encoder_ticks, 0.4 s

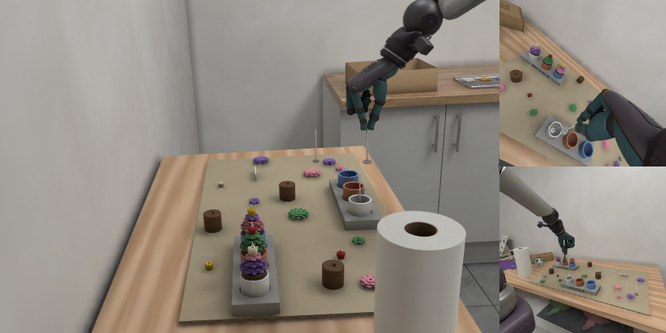R joints -72 -6 -68 121 -8 25 4, 466 32 235, -1 1 -100, 100 9 0, 0, tips 15 38 125, 17 52 126, 6 44 72, -10 40 64, -22 39 59. Torso joints 719. Base. Camera 623 1150 575, 8 -93 -36, -100 -6 -5
1230,1982,1279,3420,1952,2333,2097,0,15,38,125,17,52,126,6,44,72,-10,40,64,-22,39,59,719,0,0,2048

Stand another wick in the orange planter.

1303,2105,1207,3422,2392,2323,1642,0,15,43,125,16,53,125,6,44,72,-10,40,64,-21,39,59,719,0,0,2048
